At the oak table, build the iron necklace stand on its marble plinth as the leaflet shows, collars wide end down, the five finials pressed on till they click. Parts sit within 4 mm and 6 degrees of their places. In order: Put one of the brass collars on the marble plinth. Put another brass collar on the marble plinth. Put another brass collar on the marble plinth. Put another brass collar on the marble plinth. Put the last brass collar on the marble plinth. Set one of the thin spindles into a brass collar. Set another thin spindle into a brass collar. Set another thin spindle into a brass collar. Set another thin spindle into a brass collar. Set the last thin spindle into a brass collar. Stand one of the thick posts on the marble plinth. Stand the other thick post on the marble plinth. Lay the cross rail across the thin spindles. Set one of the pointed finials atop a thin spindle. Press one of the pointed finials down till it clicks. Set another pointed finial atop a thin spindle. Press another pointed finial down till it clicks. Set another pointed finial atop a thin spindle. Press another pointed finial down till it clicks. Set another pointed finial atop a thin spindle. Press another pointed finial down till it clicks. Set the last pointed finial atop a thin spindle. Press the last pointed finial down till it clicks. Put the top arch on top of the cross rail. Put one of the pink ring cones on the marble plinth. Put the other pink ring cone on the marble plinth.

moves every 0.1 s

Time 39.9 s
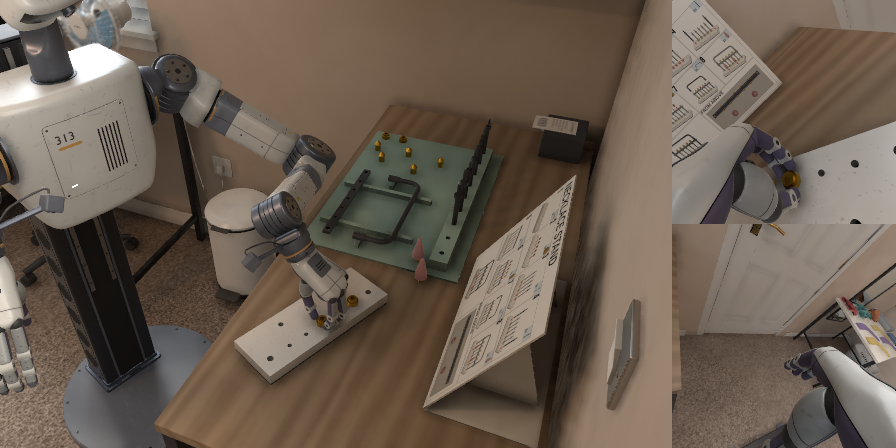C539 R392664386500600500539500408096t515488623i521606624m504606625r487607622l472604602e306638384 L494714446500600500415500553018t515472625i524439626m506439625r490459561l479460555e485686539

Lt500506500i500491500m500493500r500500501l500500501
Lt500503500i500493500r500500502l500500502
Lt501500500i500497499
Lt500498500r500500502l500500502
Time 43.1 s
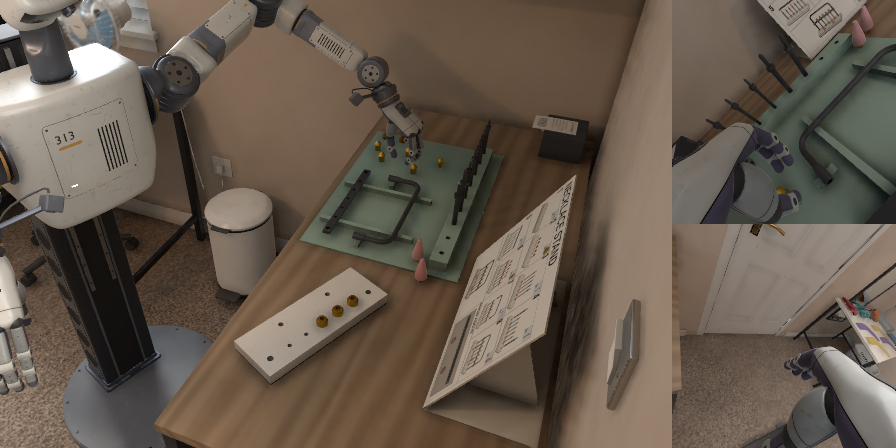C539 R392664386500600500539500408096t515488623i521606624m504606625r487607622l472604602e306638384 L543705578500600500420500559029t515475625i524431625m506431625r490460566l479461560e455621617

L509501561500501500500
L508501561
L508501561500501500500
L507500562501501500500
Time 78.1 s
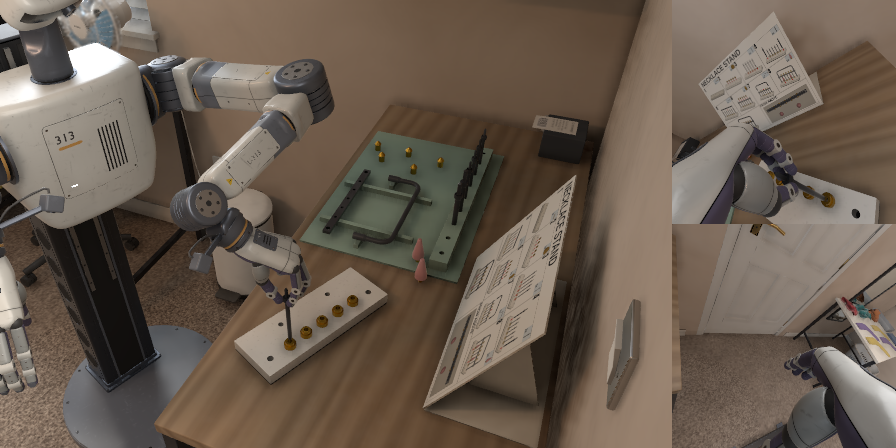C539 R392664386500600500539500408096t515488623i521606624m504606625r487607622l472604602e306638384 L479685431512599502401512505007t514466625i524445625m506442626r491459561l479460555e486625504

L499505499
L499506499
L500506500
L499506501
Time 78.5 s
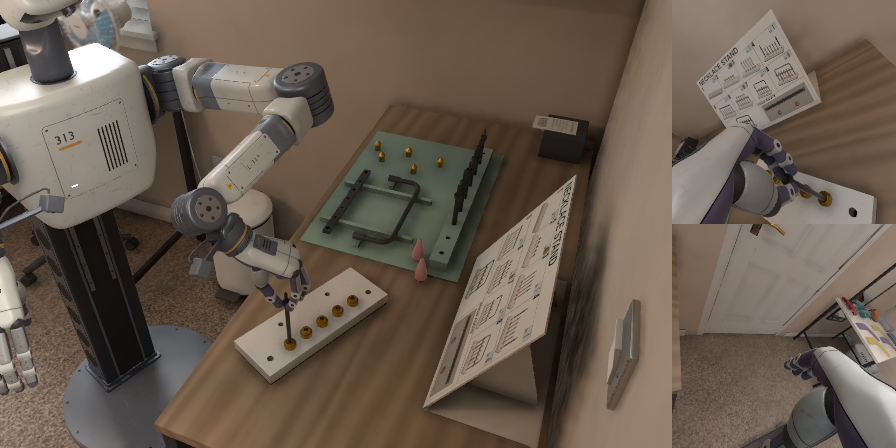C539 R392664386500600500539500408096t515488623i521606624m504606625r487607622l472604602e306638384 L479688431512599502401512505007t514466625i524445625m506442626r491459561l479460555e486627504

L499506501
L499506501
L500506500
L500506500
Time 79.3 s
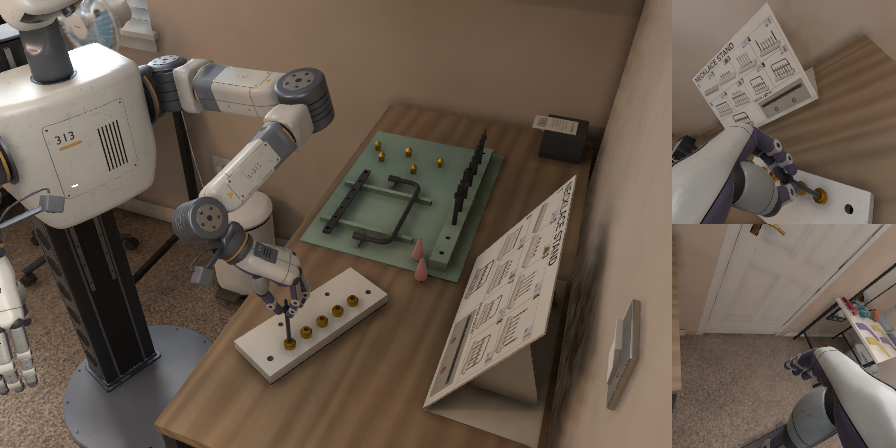C539 R392664386500600500539500408096t515488623i521606624m504606625r487607622l472604602e306638384 L478692431512599502401512505007t514466625i524445625m506442626r491459561l479460555e486629503

L500506501
L500506501
L500506501
L500506500e500500500
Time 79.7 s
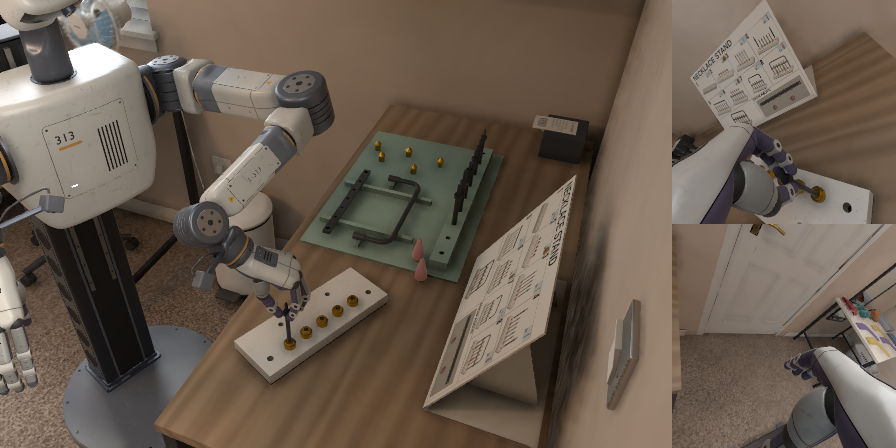C539 R392664386500600500539500408096t515488623i521606624m504606625r487607622l472604602e306638384 L478694432512599502401512505007t514466625i524445625m506442626r491459561l479460555e486631503

L500505500e499498499
Le499498499
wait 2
Lt500497499i500501500
Lt500499500m500501500
Lt500501500i500499500m500499500
Lt500503500i500496500m500497500
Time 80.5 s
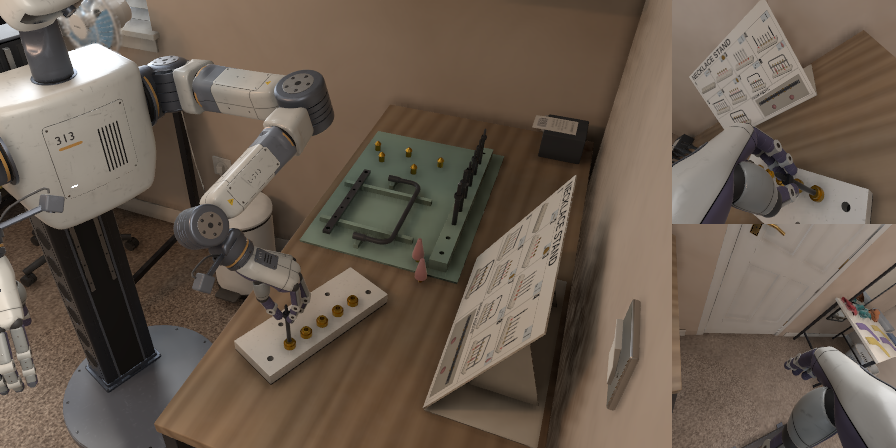C539 R392664386500600500539500408096t515488623i521606624m504606625r487607622l472604602e306638384 L478695432512599502401512505009t515467625i524445625m506441626r491459561l479460555e486630503

Lt500505500i500494500m500494500
Lt500505500i500492500m500493500r500500502l500500502
Lt500503500m500496500l500501503
Lt501500500
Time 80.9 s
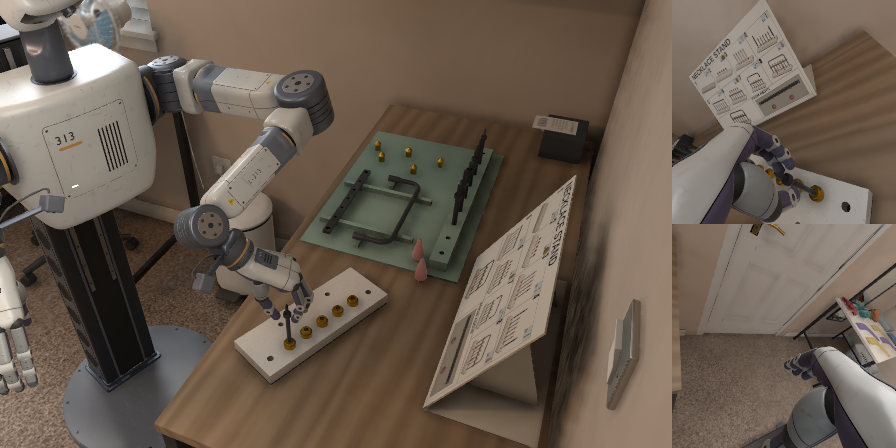C539 R392664386500600500539500408096t515488623i521606624m504606625r487607622l472604602e306638384 L478695432512599502401512505021t514472625i524437625m506435626r491459563l479460557e486630503

L500498500t501500500i500498501r500500502l500501502
L500490500
L501478501i500499500r499500502l500500501
L506465508
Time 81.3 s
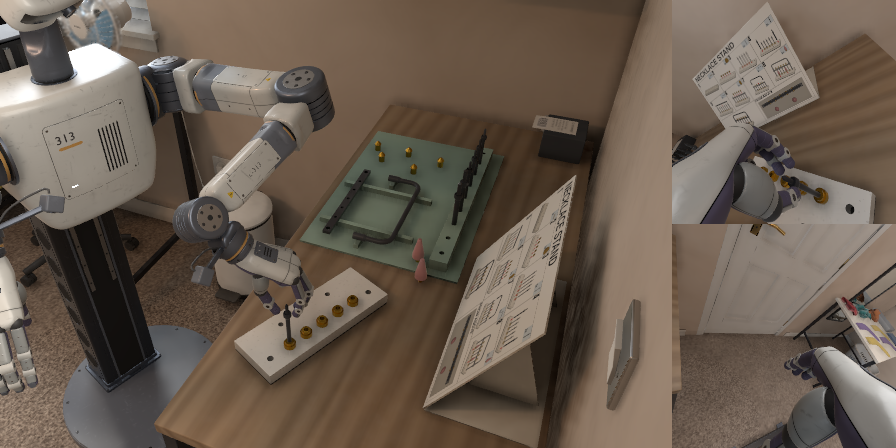C539 R392664386500600500539500408096t515488623i521606624m504606625r487607622l472604602e306638384 L479690432512599502401512505021t515471625i524435625m506435626r490459565l478461559e486629503

L513459517r500500501e506470523
L523467531499499501500e510467537
L531480541499498501500e514477547
L537493548e517492555
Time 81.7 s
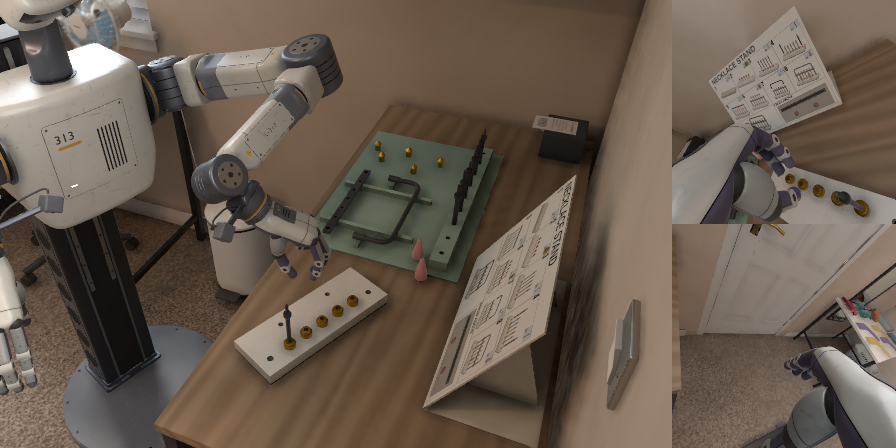C539 R392664386500600500539500408096t515488623i521606624m504606625r487607622l472604602e306638384 L488679444511599501401511503021t515472625i524435625m506435626r490459565l478461559e490618516

L538498549500498501500e516500558
L538501549e513503559
L537501549500498502500e509505559
L538500549e505506559
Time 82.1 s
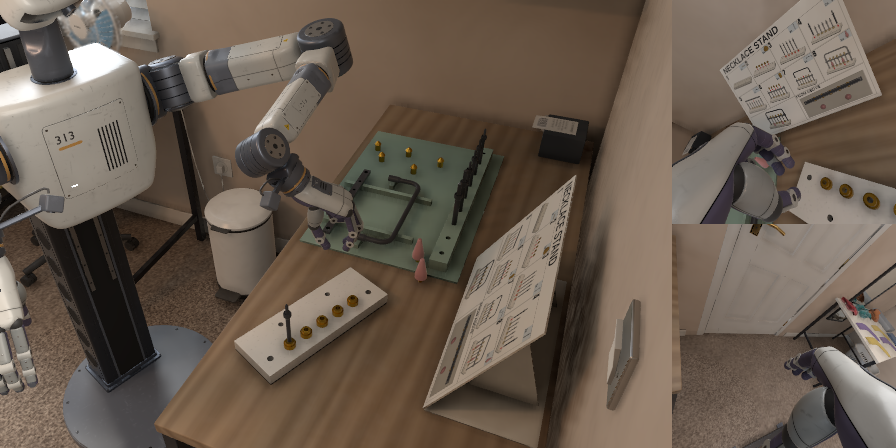C539 R392664386500600500539500408096t515488623i521606624m504606625r487607622l472604602e306638384 L502679463509600501400509501021t515472625i524435625m506435626r490459565l478461559e495619539

L538500549500498501500e501507559
L538500549500498501500e498512558
L538501550e495517557
L537500549500498501500e492517555
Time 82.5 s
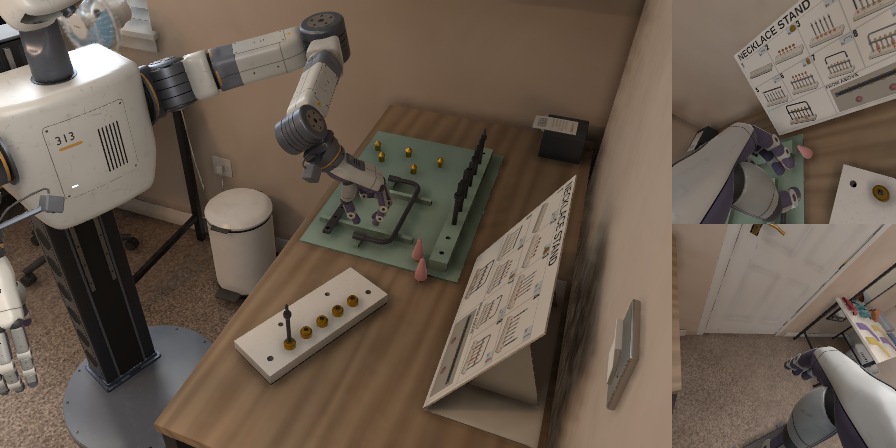C539 R392664386500600500539500408096t515488623i521606624m504606625r487607622l472604602e306638384 L517679482508600501400508499021t515472625i524435625m506435626r490459565l478461559e495623561

L537501550e489516551
L537500549500498501500e486512547
L538501549
L538500549500498501500
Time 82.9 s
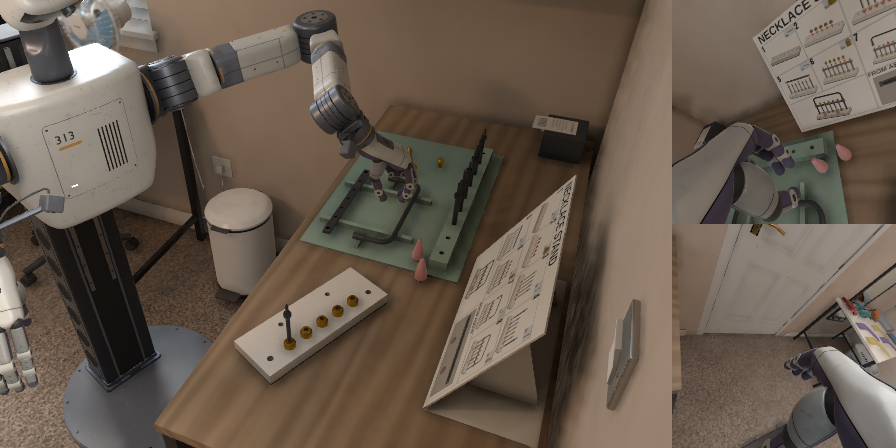C539 R392664386500600500539500408096t515488623i521606624m504606625r487607622l472604602e306638384 L531680501506600501400506497021t515472625i524435625m506435626r490459565l478461559e490629580

L538500549
L537500549499498501500
L537501549
L538501550500498501500
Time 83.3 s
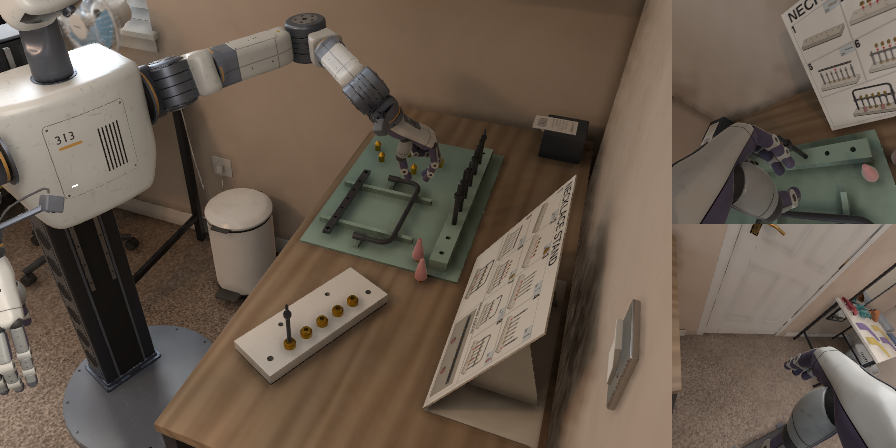C539 R392664386500600500539500408096t515488623i521606624m504606625r487607622l472604602e306638384 L546680519504600500400504495021t515472625i524435625m506435626r490459565l478461559e484634593

L538500549500498500500
L537500549500498500500
L537500549500498500500
L537500549500498501500
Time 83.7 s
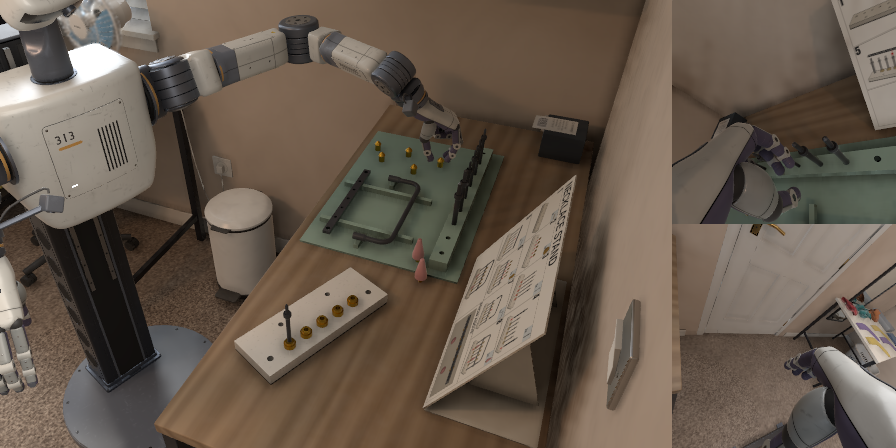C539 R392664386500600500539500408096t515488623i521606624m504606625r487607622l472604602e306638384 L560680538503600501400503493021t515472625i524435625m506435626r490459565l478461559e479637599

L538501549
L538501550499498501500
L538501550
L538500550500498500500
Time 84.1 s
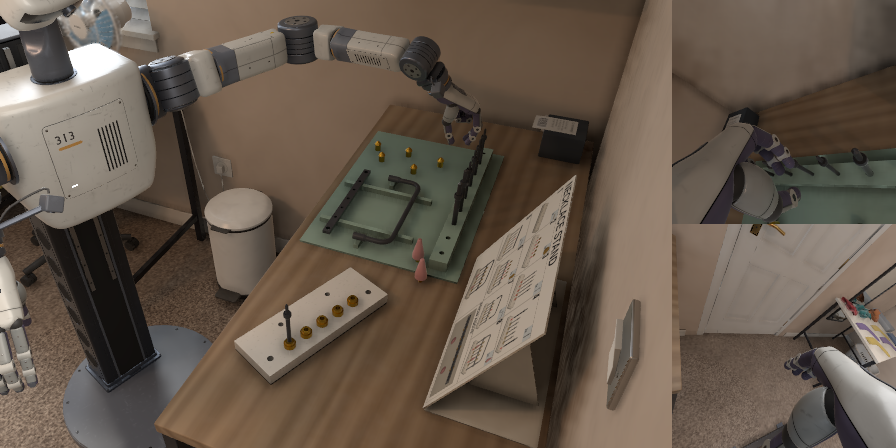C539 R392664386500600500539500408096t515488623i521606624m504606625r487607622l472604602e306638384 L574680557501600500400501491021t515472625i524435625m506435626r490459565l478461559e479638600

L537500548500498500500e507493489
L538500548e511490484
L537501548500498500500
L534507544
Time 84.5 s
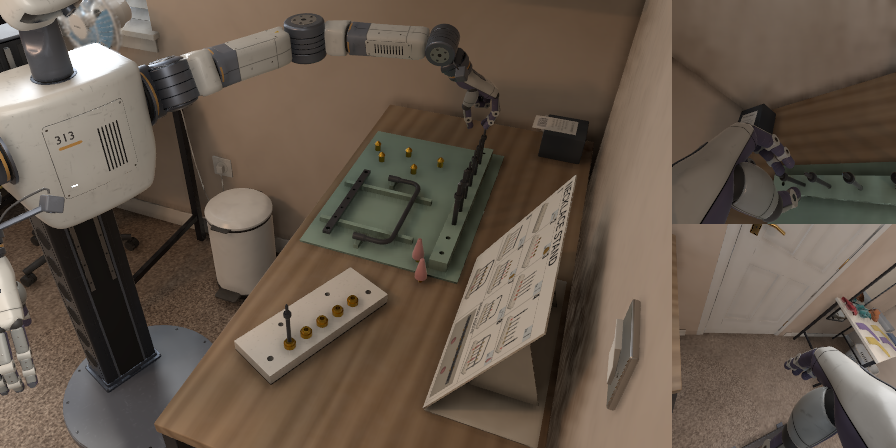C539 R392664386500600500539500408096t515488623i521606624m504606625r487607622l472604602e306638384 L588680576500600499401500488021t515472625i524435625m506435626r490459565l478461559e483635594

L528514535500498500500
L519518522500499500500
L509518510
L503513502
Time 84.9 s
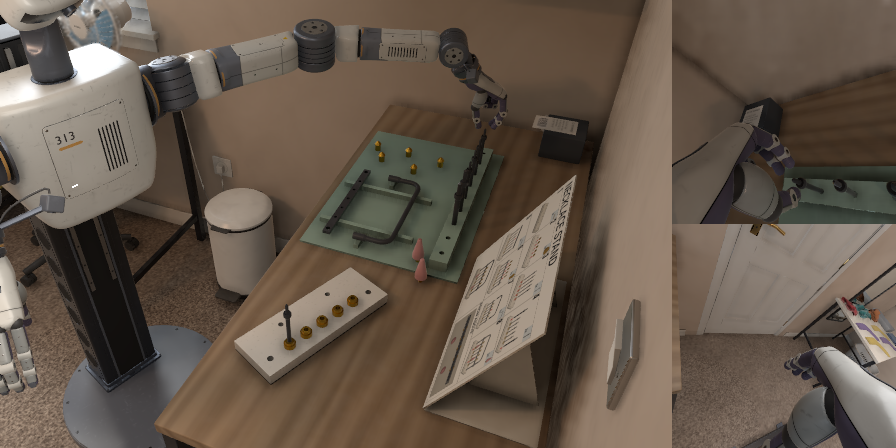C539 R392664386500600500539500408096t515488623i521606624m504606625r487607622l472604602e306638384 L595687584500600499401500487021t515472625i524435625m506435626r490459565l478461559e488636586

L500506500
hold
hold
hold
L501508499501500500500
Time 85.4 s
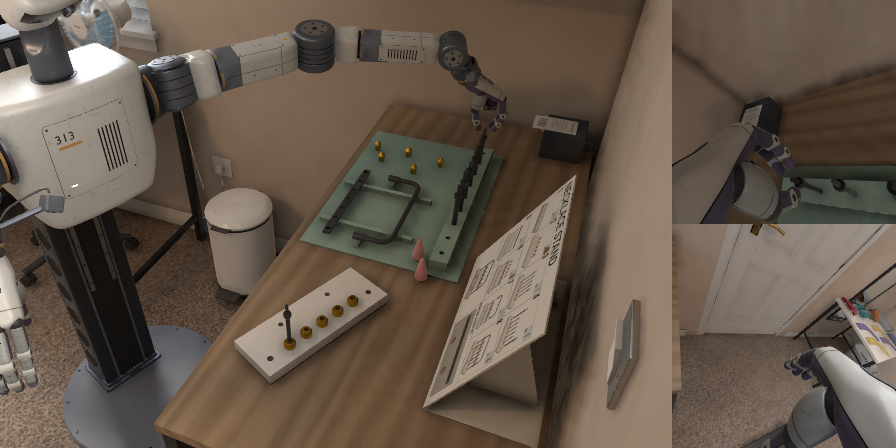C539 R392664386500600500539500408096t515488623i521606624m504606625r487607622l472604602e306638384 L595688584500600499401500487021t515472625i524435625m506435626r490459565l478461559e488636586

L501515499
L500520499
L500518500
L500511500
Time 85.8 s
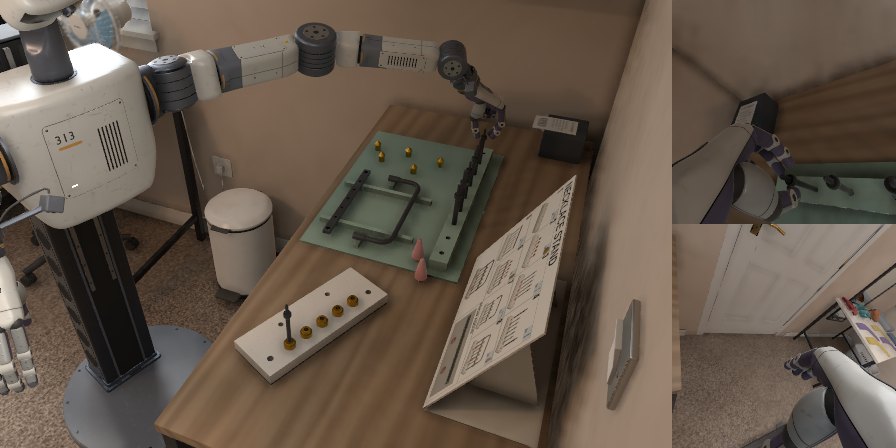C539 R392664386500600500539500408096t515488623i521606624m504606625r487607622l472604602e306638384 L595694584500600500401500487021t515472625i524435625m506435626r490459565l478461559e489638585

L500504500
hold
Lt500494500i500504500m501506500
hold
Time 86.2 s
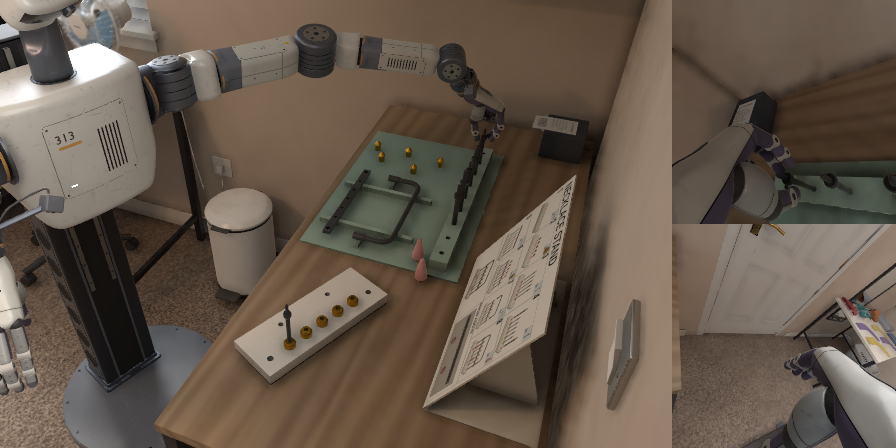C539 R392664386500600500539500408096t515488623i521606624m504606625r487607622l472604602e306638384 L595695584500600500401500487017t515469625i524437625m506438626r490459565l478461559e489639585

Lt500494499i500505500m500506499
Lt500495499i500505500m500506499
Lt500495500i500505500m500506500
Lt499501500i500505500m500501500
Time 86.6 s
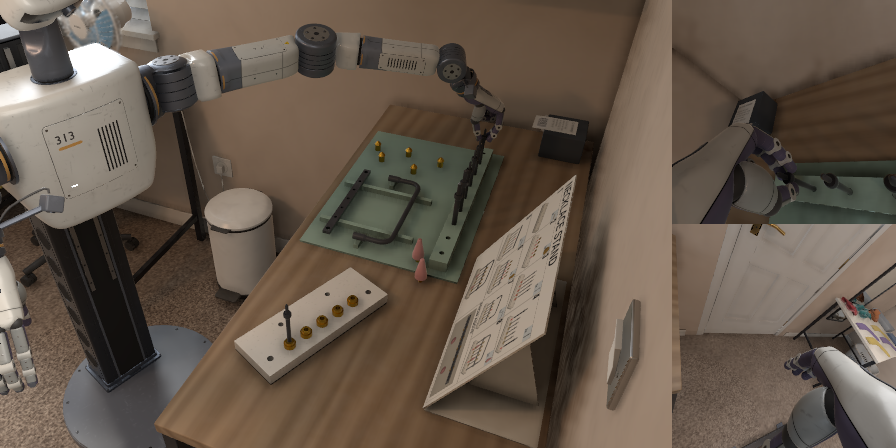C539 R392664386500600500539500408096t515488623i521606624m504606625r487607622l472604602e306638384 L595695584500600500401500487008t515466625i524442626m507443626r490459565l478461559e489639585

Li500505500m500499499
Lt500495499i499501500m500504499
Lt501491498i499500499m500505499r500500499l501500499
Lr500500497l501500498
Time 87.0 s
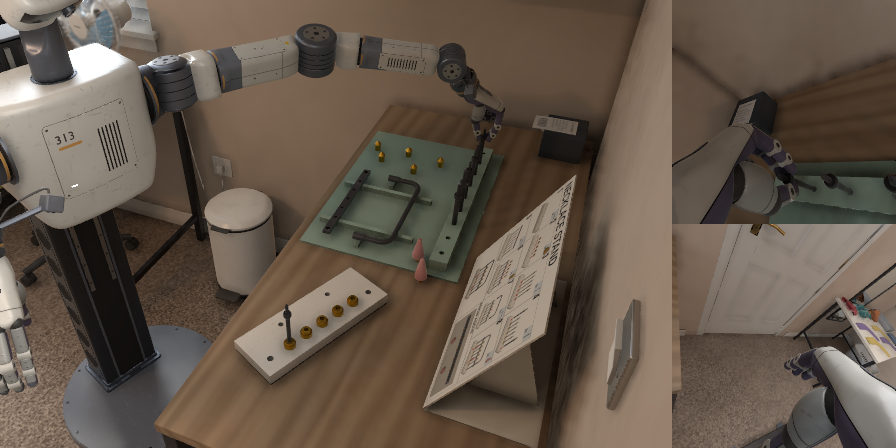C539 R392664386500600500539500408096t515488623i521606624m504606625r487607622l472604602e306638384 L595695584500600500401500487008t515466625i524443626m507443626r490459565l479461559e489639585

Lt501493498i500501499
Li500502499r500500497l500500498
Ll500500498
hold
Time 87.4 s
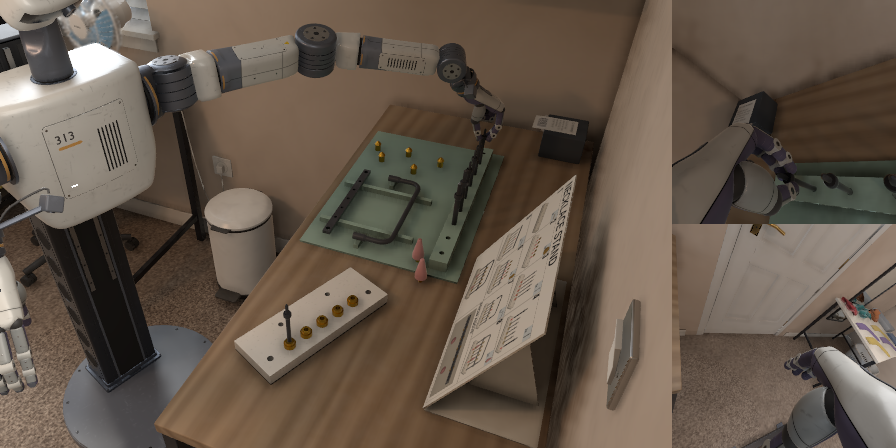C539 R392664386500600500539500408096t515488623i521606624m504606625r487607622l472604602e306638384 L595695584500600500401500487007t516465625i524443625m507443626r490459562l479460556e489639585

L500495500
L500485500
L500473500
L500463500
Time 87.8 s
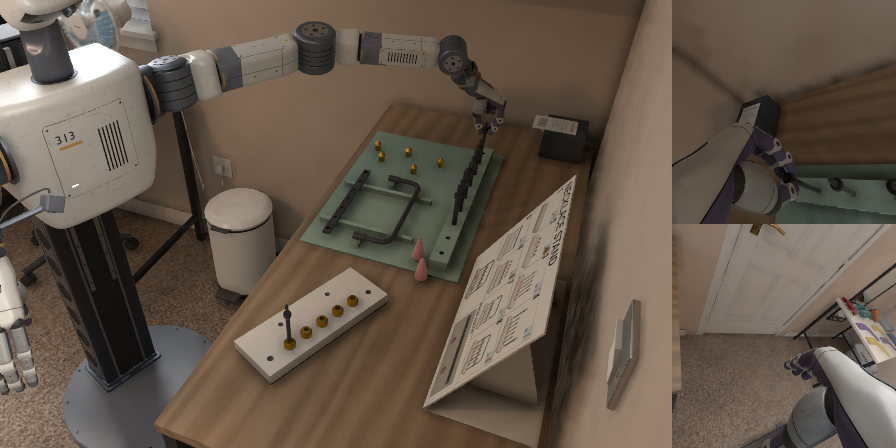C539 R392664386500600500539500408096t515488623i521606624m504606625r487607622l472604602e306638384 L595688584500600500401500487007t516465625i524443625m507443626r490459561l479461556e488637585

L499454498
L497446495t499494499m499505498r499499499l500499499e499479499
L493441489
L487440483500501501500
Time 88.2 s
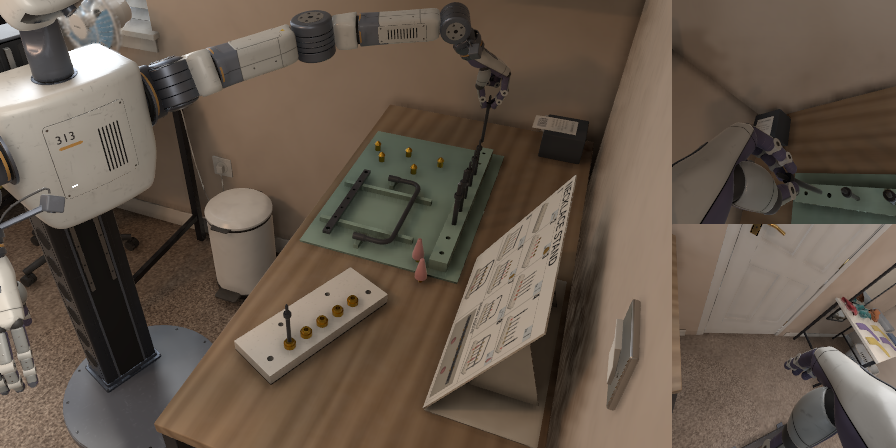C539 R392664386500600500539500408096t515488623i521606624m504606625r487607622l472604602e306638384 L593668581500600500401500487007t516465625i524443625m506443626r490459561l478460555e488631586

L481447476
L475455468500501500500
L470467460501501500500
L466478455500502500500
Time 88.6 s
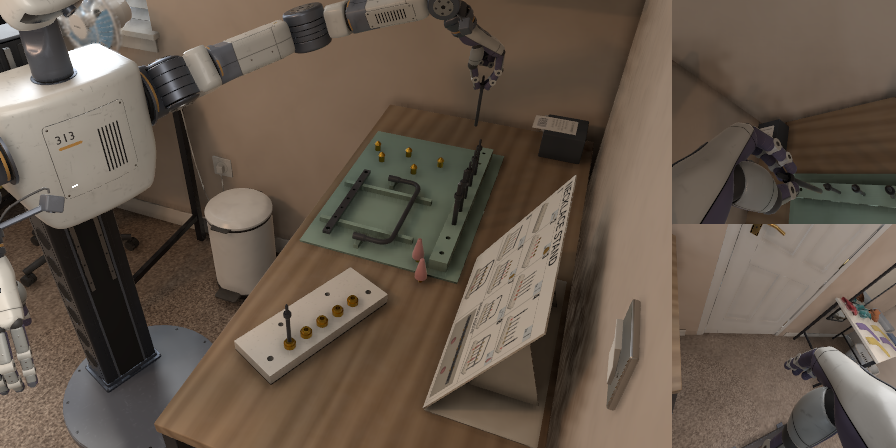C539 R392664386500600500539500408096t515488623i521606624m504606625r487607622l472604602e306638384 L583652568500600501401501489007t516465625i524443625m506443626r490459561l478459555e484627591

L463490450500502501500
L462499449500502501500
L462506448500502501500
L463511450e497501504
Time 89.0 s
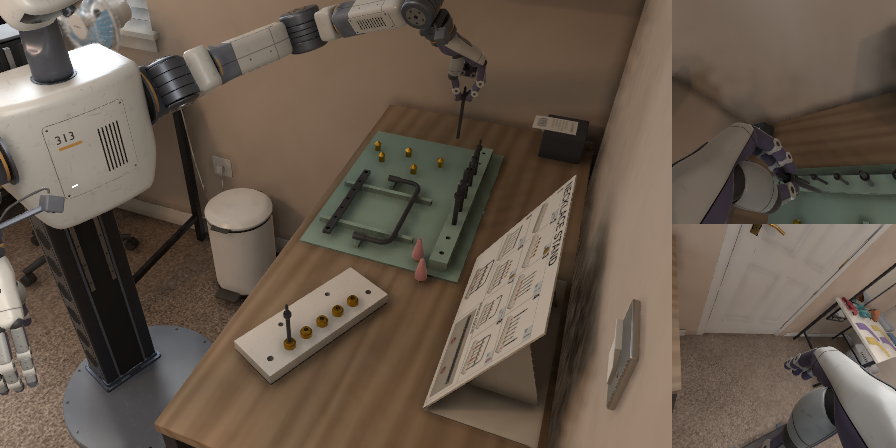C539 R392664386500600500539500408096t515488623i521606624m504606625r487607622l472604602e306638384 L569651549501600501400501491007t516465625i524443625m506443626r490459561l478459555e482630595

L462513449499502501500
L462513450499502501500
L462513450500502501500
L463513450500502501500
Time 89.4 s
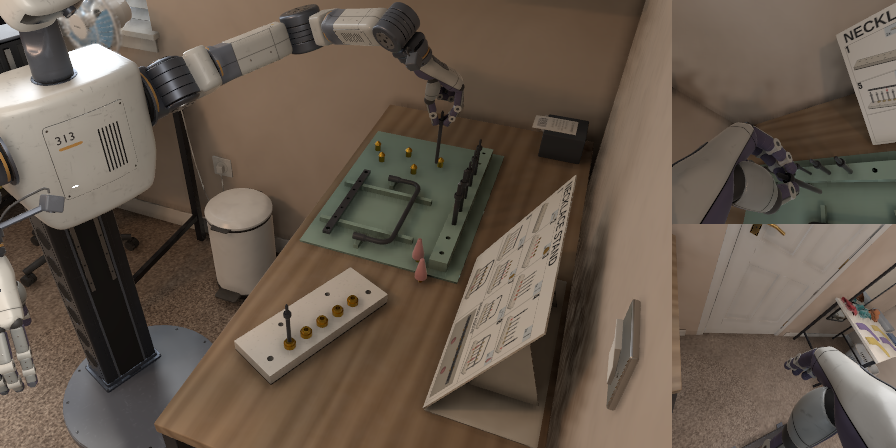C539 R392664386500600500539500408096t515488623i521606624m504606625r487607622l472604602e306638384 L555656530501600501400501493007t516465625i524443625m506443626r490459561l478459555e482630594

L463513449500502501500
L463513449500502501500e509490484
L462513450500502501500e510487480
L463512451500502501500e511487477
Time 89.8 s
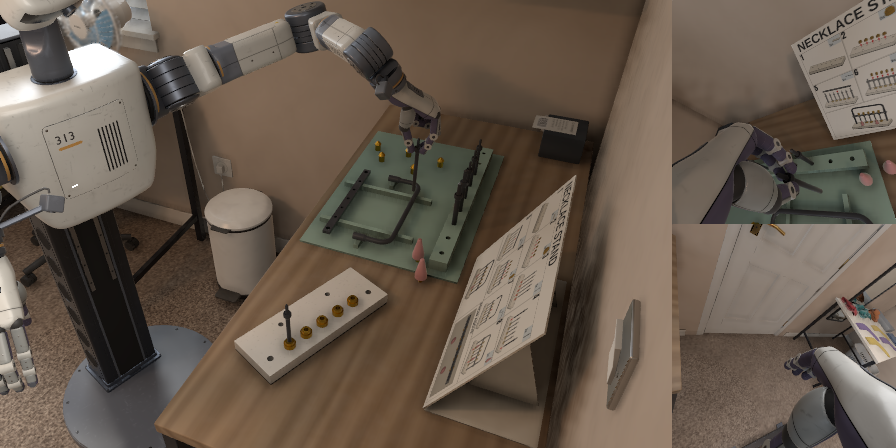C539 R392664386500600500539500408096t515488623i521606624m504606625r487607622l472604602e306638384 L540660511500600501400500496007t516465625i524443625m506443626r490459561l478459555e485626588

L463511451499502501500t498494498i500501500m500505497e511486474
L463512450500502501500
L463512450500502500500
L463512450500502500500
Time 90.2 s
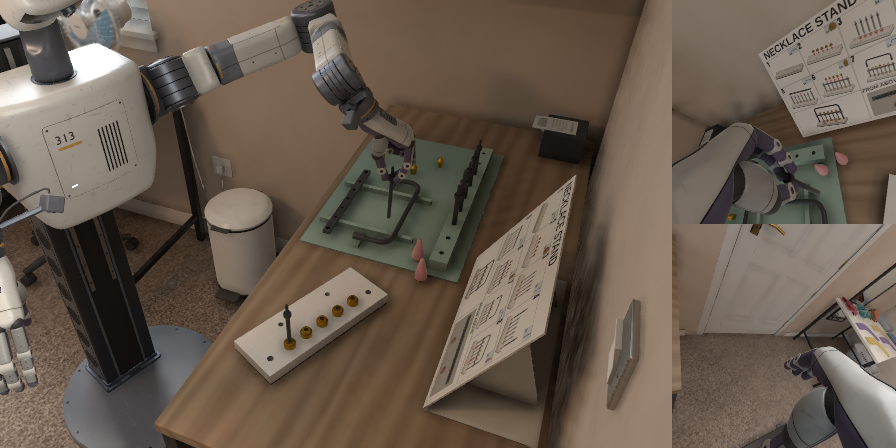C539 R392664386499600500539500408096t515488623i521606624m504606625r487607622l472604602e306638384 L526665492500600501400500498007t515465625i524444625m506443626r490459561l478459555e490621576

L463511450e510485457
L462511450500502501500
L462511450
L463512450500502500500
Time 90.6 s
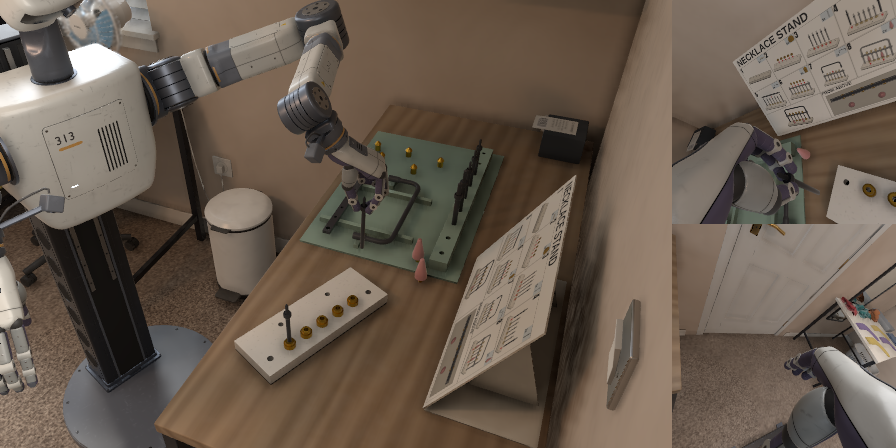C539 R392664386499600500539500408096t515488623i521606624m504606625r487607622l472604602e306638384 L512669473500600501400500500007t515465625i524444625m506443626r490459561l478459555e494616559

L463512450499502500500e502492445
L463512450499502500500e499493445
L462511450500502500500e495494442
L462511450500502500500e492499441
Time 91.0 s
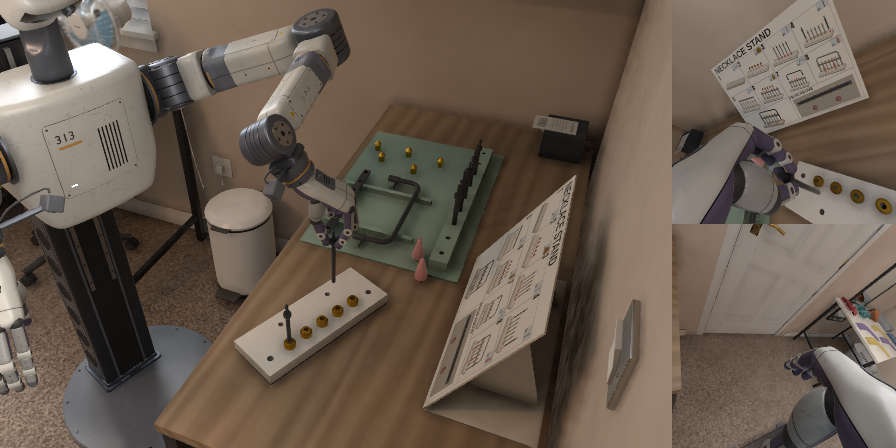C539 R392664386499600500539500408096t515488623i521606624m504606625r487607622l472604602e306638384 L497674454500600501400500503007t515465625i524444625m506443626r490459561l478459555e494614537

L465515454e491503447
L469520459499502501500e490507453
L478524471
L488523484
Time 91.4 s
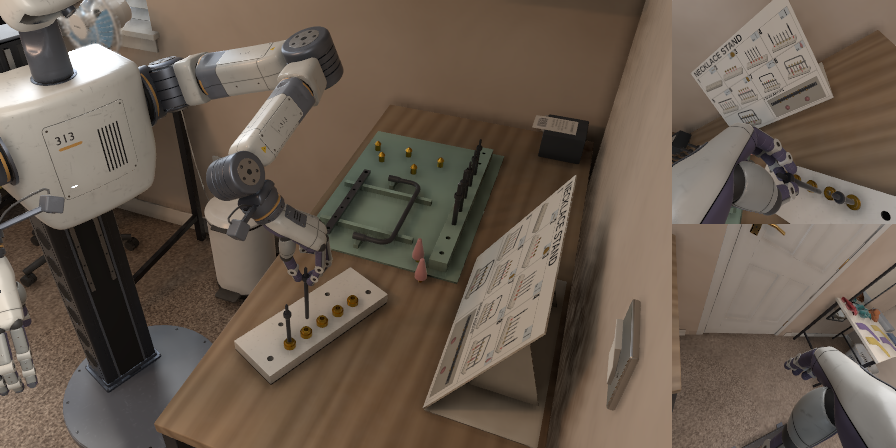C539 R392664386500600500539500408096t515488623i521606624m504606625r487607622l472604602e306638384 L486682439500600501400500505007t515465625i524444625m506443626r490459561l478459555e490616518

L496517495500500500500
hold
L500502500
L500500500
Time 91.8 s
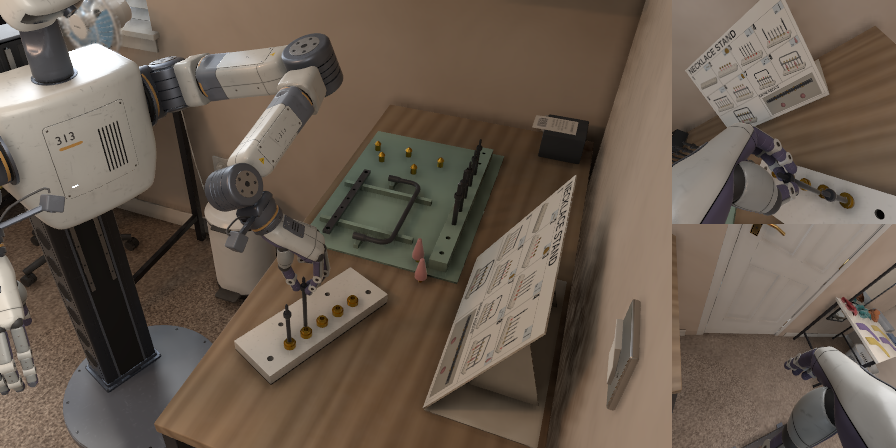C539 R392664386500600500539500408096t515488623i521606624m504606625r487607622l472604602e306638384 L486685439500600501400500505007t515465625i524444625m506443626r490459561l478459555e490618516

hold
hold
L501501498
L501502496
L500504496
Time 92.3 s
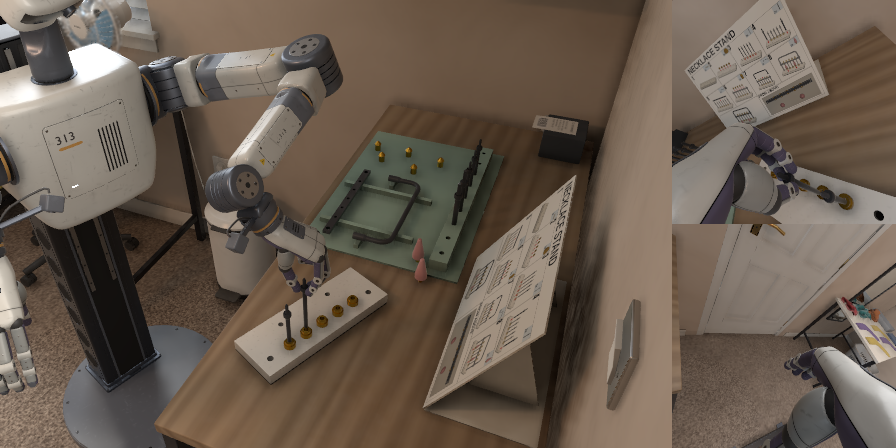C539 R392664386500600500539500408096t515488623i521606624m504606625r487607622l472604602e306638384 L486686438500600500400500505007t515465625i524444625m506443626r490459561l478459555e490619515

L500505498
L500506500
L500506501
L500507501
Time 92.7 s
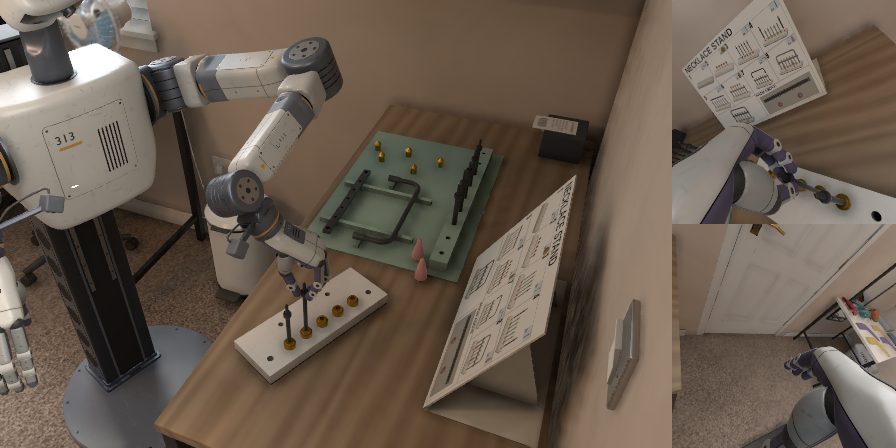C539 R392664386500600500539500408096t515488623i521606624m504606625r487607622l472604602e306638384 L486688438500600501400500505007t515465625i524444625m506443626r490459561l478459555e490620515

L500507500
L500507500
L500506500t500494498i499501500
L499506501
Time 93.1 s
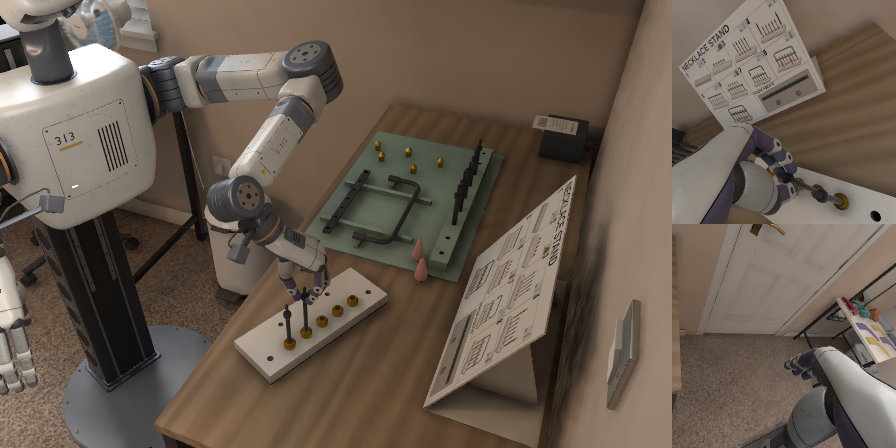C539 R392664386500600500539500408096t515488623i521606624m504606625r487607622l472604602e306638384 L486690438500600500400500505007t515465625i524444625m506443626r490459561l478459555e490621514

L499506502
L499506502
L500506502
L500506501
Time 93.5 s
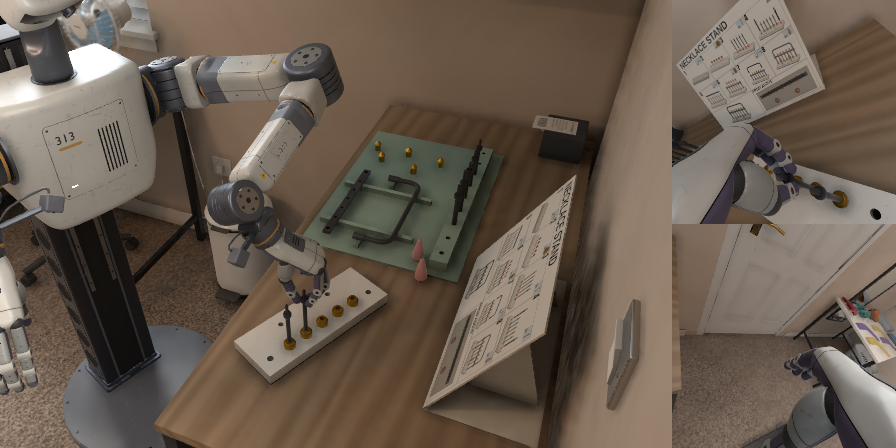C539 R392664386500600500539500408096t515488623i521606624m504606625r487607622l472604602e306638384 L486693439500600500400500505007t515465625i523443625m506443626r490459561l478459555e490622514

L500506501
L499506501
L499505501
L500504500e499498498
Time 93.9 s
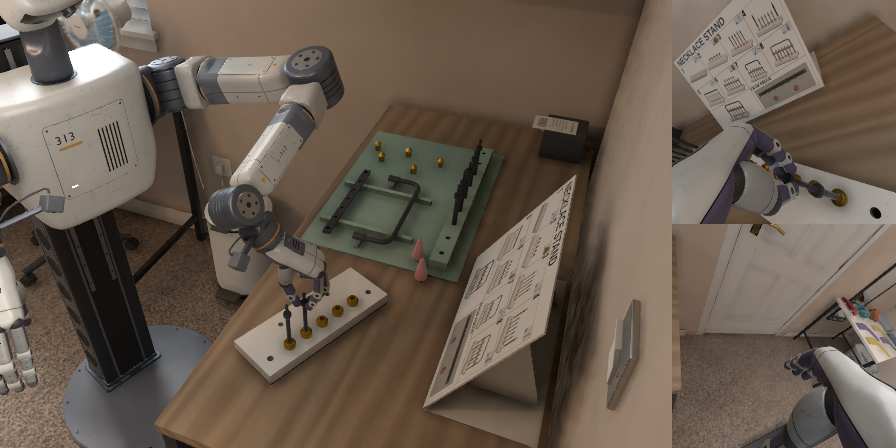C539 R392664386500600500539500408096t515488623i521606624m504606625r487607622l472604602e306638384 L486695439500600500400500505007t515465625i523443625m506443626r490459561l478459555e491624514

hold
L500500500
hold
hold
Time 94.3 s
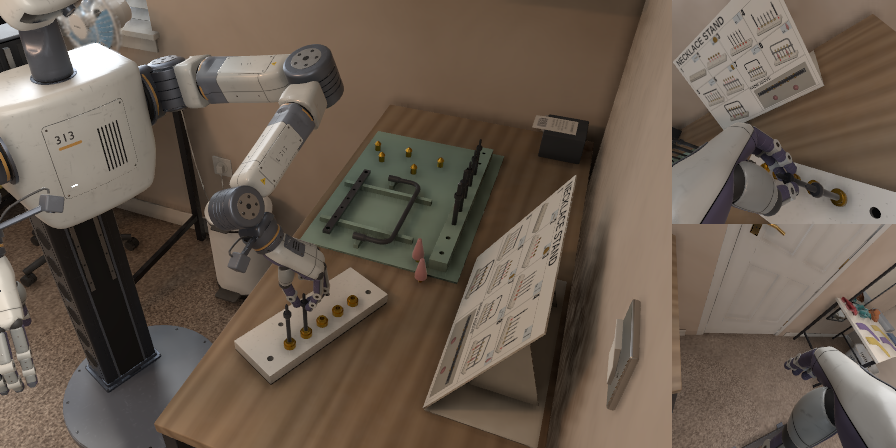C539 R392664386500600500539500408096t515488623i521606624m504606625r487607622l472604602e306638384 L486695439500600500400500505007t515465625i523443625m506443626r490459561l478459555e490623514

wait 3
Lt499495499i500501500
Lt500498499m500502499
Lt500501500i500499500m500499500
Lt500502500i500497500m500497500
